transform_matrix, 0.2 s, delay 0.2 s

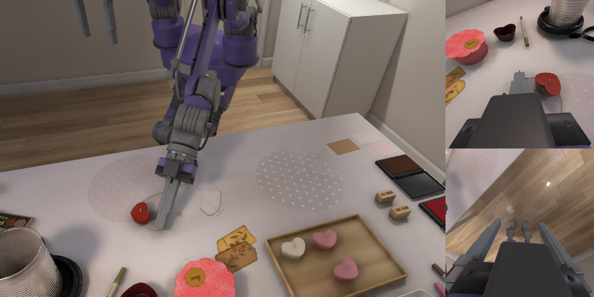R 519 32 271, 0 0 -100, 0 -100 0, 80. L 787 385 21, 79 14 -59, 17 -99 0, 0. Camera 1115 667 583, -70 -32 -64, -44 90 5
right matrix: 1.000 0.001 0.000 0.519 0.001 -1.000 0.000 0.032 0.000 0.000 -1.000 0.271; gripper: 0.080
left matrix: 0.582 0.172 0.795 0.787 0.103 -0.985 0.138 0.385 0.807 0.002 -0.591 0.021; gripper: 0.000

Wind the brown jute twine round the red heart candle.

right matrix: 1.000 0.001 0.000 0.519 0.001 -1.000 0.000 0.033 0.000 0.000 -1.000 0.271
left matrix: 0.586 0.172 0.792 0.759 0.104 -0.985 0.137 0.379 0.803 0.002 -0.595 0.022
